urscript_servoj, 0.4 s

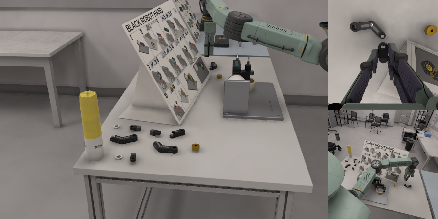R joints -14 103 88 67 79 97 91, 813 -217 101, 0 0 -100, -57 82 0, 17. Torso joints 619. Base. Camera 102 1392 609, 47 -77 -43, -86 -51 -2
servoj([-0.2405, 1.7933, 1.5371, 1.1645, 1.3797, 1.6921, 1.5930])
rq_move(218)
set_torso([0.619])
set_base([0.000, 0.000, 0.0000])

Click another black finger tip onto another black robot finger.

servoj([-0.2464, 1.7403, 1.5685, 1.1926, 1.4180, 1.6363, 1.6318])
rq_move(254)
